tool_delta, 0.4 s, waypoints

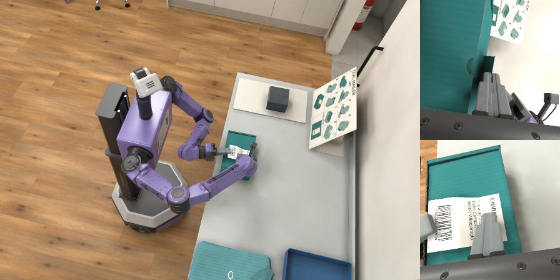R 285 1539 855, 13 76 63, 98 0 -20, 0. L 198 1537 884, 99 8 12, 8 -100 -2, 0. Base. Camera 1630, 6 85 52, 100 -7 0

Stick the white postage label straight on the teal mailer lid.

R498500502500500500500 L502506491500500500512
